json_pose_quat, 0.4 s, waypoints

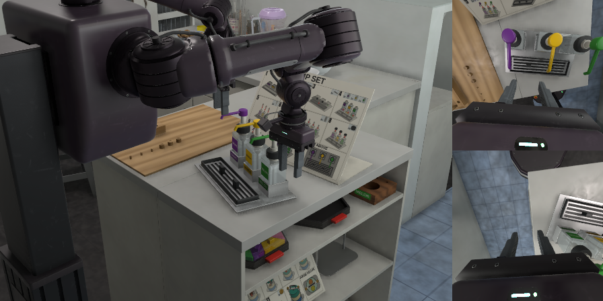R 490 -155 160, 0 0 -100, 4 100 0, 40. L 533 153 231, 1 0 -100, -32 -95 0, 46. Base. Camera -426 -934 783, 60 67 -43, 74 -67 -1
{"right": {"position": [0.490, -0.155, 0.160], "rotation": [0.001, 0.020, 1.000, -0.001], "gripper": 0.040}, "left": {"position": [0.533, 0.153, 0.231], "rotation": [0.001, -0.986, 0.165, -0.004], "gripper": 0.046}, "base": [0.000, 0.000, 0.000]}

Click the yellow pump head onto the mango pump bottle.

{"right": {"position": [0.491, -0.156, 0.159]}, "left": {"position": [0.528, 0.159, 0.229], "rotation": [0.002, -0.986, 0.165, -0.001]}}
